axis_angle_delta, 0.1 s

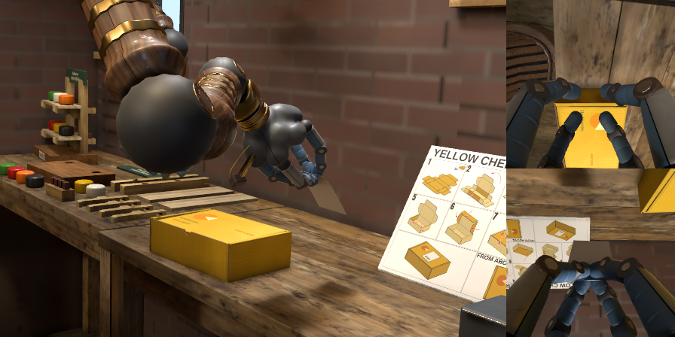R 577 -156 228, 77 17 -62, 28 78 56, 3, tips 0 -13 176, 10 -1 176, 0 10 176, -10 0 177. L 459 268 176, 0 0 -100, 51 86 0, 43, tips 0 32 179, 32 0 179, 0 -31 179, -32 0 179. Base. Camera -165 -1270 452, 48 86 -16, 88 -48 4

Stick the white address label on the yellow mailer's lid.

right position: -2.1 4.8 -0.6; rotation: -0.19 0.24 0.95 0.5; gripper: 0.0; thumb: 0.0 0.4 -0.2; index: -0.9 0.1 -0.5; middle: 0.0 -1.0 -0.6; ring: 1.1 0.0 -0.6
left position: 0.0 0.0 0.0; gripper: 4.4; thumb: 0.0 0.0 -0.1; index: 0.0 0.0 0.0; middle: 0.0 0.0 0.0; ring: 0.0 0.0 0.0
base: 0.0 0.0 0.0
